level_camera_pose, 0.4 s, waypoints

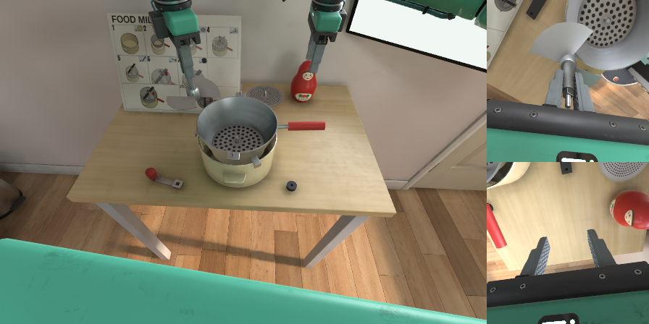R 178 299 553, 0 100 0, 6 0 100, 55. L -122 265 454, 0 100 0, 45 0 -89, 15. Base. Camera 1335, 0 80 60, 100 0 0
R545575388500600500506500600055 L469566363500600500545500411015 B500500500

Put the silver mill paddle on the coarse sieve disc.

L490571356500600500545500411000
